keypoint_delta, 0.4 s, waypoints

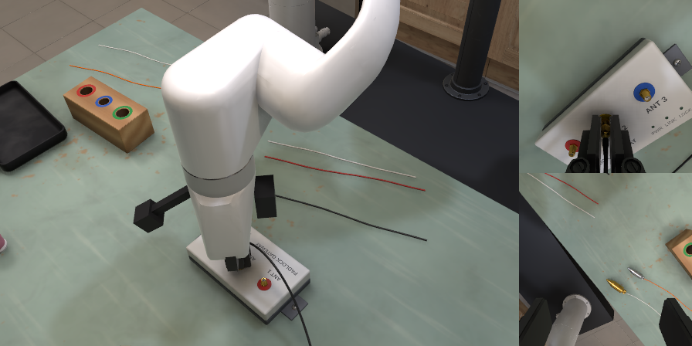R -116 363 716, 14 99 -10, -98 12 -15, 89. L -80 590 406, 0 100 0, -3 0 100, 7. Camera 653, -6 74 67, 100 9 0

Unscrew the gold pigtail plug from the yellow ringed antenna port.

L499500499506500510495500490
